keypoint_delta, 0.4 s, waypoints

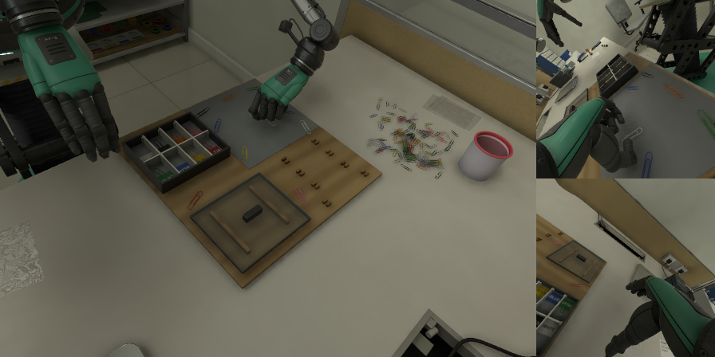R -211 402 426, 0 100 0, 64 0 -76, 96, tips 15 -12 123, 21 106 124, 4 106 125, -13 107 122, -28 104 102. L 76 586 697, -3 100 -2, 77 4 63, 16, tips 17 -25 106, 17 -69 108, 6 -43 74, -10 -40 66, -22 -39 59. Camera 609, 10 75 65, 99 -13 0

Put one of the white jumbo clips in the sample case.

R500500500 L503507503503500502496500497t500501500i500500500m500500500r500500500l500500500
